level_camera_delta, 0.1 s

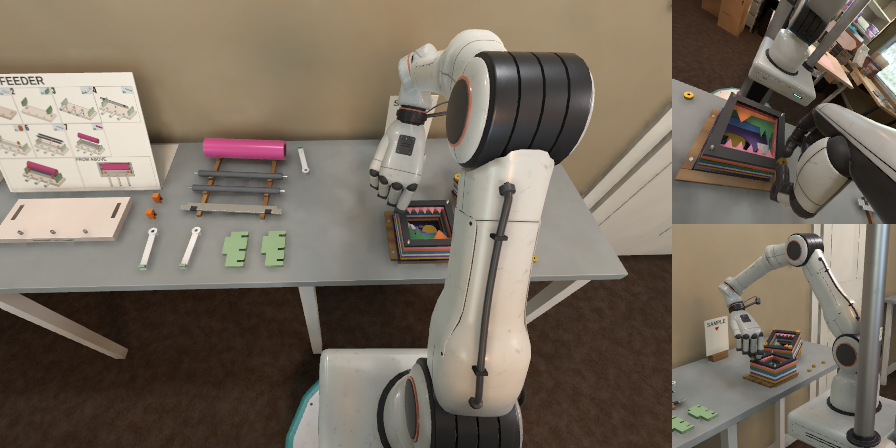R 157 613 502, 0 100 0, -30 0 -95, 5, tips 24 48 154, 26 85 156, 9 64 91, -14 60 81, -32 60 73. Base. Head 0 54. Camera 1473, 0 81 58, 100 0 0

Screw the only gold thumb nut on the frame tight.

R499500499500448500503t500499500i500501500m500499503r500499501l501499502
